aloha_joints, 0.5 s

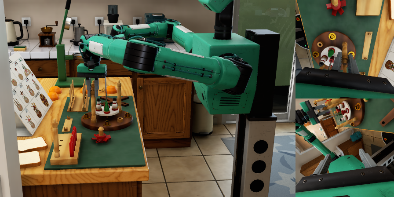R joints 123 77 -118 113 -19 68 -156, 453 -254 238, -16 90 -41, -15 -44 -89, 80. L joints 107 24 -100 92 106 -87 146, 601 60 155, 0 -1 -100, 98 -17 0, 18. Torso joints 648. Base. Camera 529 1628 632, -9 -95 -30, -100 10 1
[1.876, 0.415, -1.737, 1.597, 1.845, -1.515, 2.550, 0.16, 2.139, 1.336, -2.057, 1.978, -0.330, 1.181, -2.716, 0.73, 0.648, 0.000, 0.000, 0.000]

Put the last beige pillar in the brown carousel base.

[1.879, 0.413, -1.734, 1.595, 1.848, -1.520, 2.550, 0.28, 2.139, 1.337, -2.057, 1.979, -0.330, 1.181, -2.716, 0.73, 0.648, 0.000, 0.000, 0.000]
